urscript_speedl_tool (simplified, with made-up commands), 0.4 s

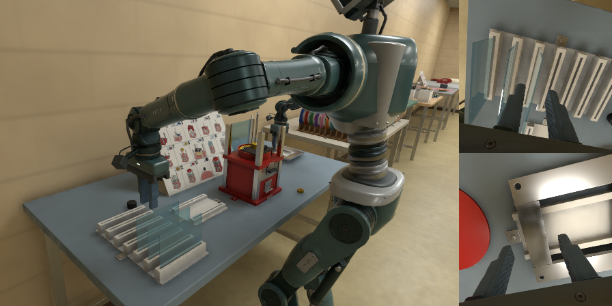R 279 466 1484, 0 100 0, 64 0 77, 56. L -180 373 665, 1 100 1, -77 0 63, 26. Base. Camera 1255, 2 33 94, 100 -6 0

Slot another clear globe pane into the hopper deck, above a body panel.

right: speedl(in_tool([0.000, 0.000, 0.000, 0.00, 0.00, 0.00]), a=5)
right: rq_move(124)
left: speedl(in_tool([0.011, -0.001, 0.114, 0.00, 0.00, 0.00]), a=5)
left: rq_move(194)
set_base([0.000, 0.000, 0.000])
